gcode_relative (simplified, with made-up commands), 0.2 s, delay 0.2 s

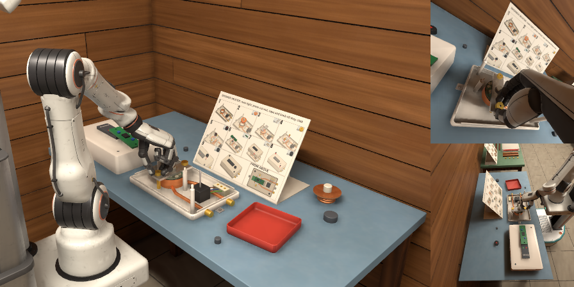R 434 177 77, -1 -1 -100, 93 -36 -1, 15, tips 23 48 176, 33 84 177, 8 84 177, -14 59 80, -31 59 73. Base. Camera -384 -929 787, 64 65 -41, 72 -70 2

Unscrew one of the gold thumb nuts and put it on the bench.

G91 G1 X0.7 Y-0.3 Z0.1 A0.0 B-0.5 C8.4 S19.9
M100 (thumb) 0.0 -1.3 0.0
M100 (index) 0.3 2.0 0.3
M100 (middle) -0.1 1.9 0.3
